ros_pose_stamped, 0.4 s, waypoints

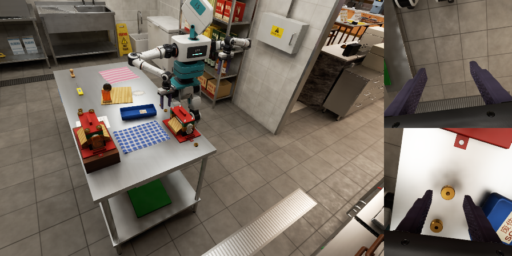R 355 -402 50, 0 -1 -100, 13 -99 1, 58. L 372 125 266, 0 0 -100, -1 100 0, 80. Base. Camera 1611 -1066 1005, -62 47 -63, 54 84 10
right_pose: {position: {x: 0.3552, y: -0.4025, z: 0.0497}, orientation: {x: 0.998, y: 0.063, z: 0.000, w: 0.005}}
right_gripper: {position: 0.0575}
left_pose: {position: {x: 0.3720, y: 0.1252, z: 0.2658}, orientation: {x: 0.004, y: -1.000, z: 0.001, w: 0.002}}
left_gripper: {position: 0.0803}
base: {forward: 0.0000, left: 0.0000, turn_left: 0.000}

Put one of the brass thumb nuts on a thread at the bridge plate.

right_pose: {position: {x: 0.3569, y: -0.4027, z: 0.0157}, orientation: {x: 0.998, y: 0.063, z: -0.001, w: 0.001}}
base: {forward: -0.0001, left: 0.0000, turn_left: 0.000}
